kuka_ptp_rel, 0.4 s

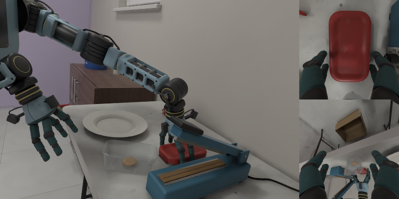R joints 52 21 -91 126 -161 94 172, 352 33 76, 53 15 -83, -28 96 0, 105, tips 19 -61 131, 19 61 131, -19 61 132, -19 -61 131. L joints 73 6 -84 22 -115 70 -24, 660 228 28, 18 19 -97, 71 -70 0, 107, tips 18 62 132, 19 -60 133, -19 -61 133, -19 59 133. Torso joints 648. Camera 682 -400 387, -21 93 -30, 96 26 14

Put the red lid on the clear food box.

R: GRIP(105.9)
L: PTP_REL {A1 -0.05, A2 -0.53, A3 0.02, A4 -0.98, A5 0.10, A6 -0.28, A7 -0.40}
L: GRIP(103.4)
L: SET_thumb({thumb_x 0.0, thumb_y -1.2, thumb_z 0.1})
L: SET_index({index_x 0.0, index_y 3.2, index_z 0.8})
L: SET_middle({middle_x 0.0, middle_y 1.7, middle_z 0.0})
L: SET_ring({ring_x 0.0, ring_y -3.2, ring_z 0.6})
